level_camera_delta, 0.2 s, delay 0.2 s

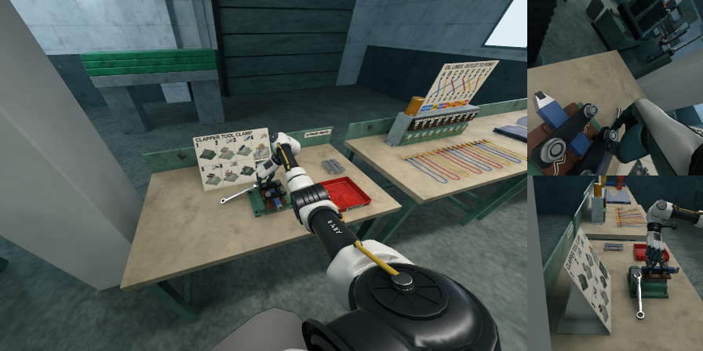R 0 576 617, -11 97 21, -89 0 -46, 6, tips 16 32 124, 16 60 126, 7 45 62, -11 43 56, -22 42 51. Base. Camera 1568, 0 65 76, 100 0 0

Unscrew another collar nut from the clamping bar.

R500500501499540499505t500496500i499504500m500500500r500500500l500500500 B500500500
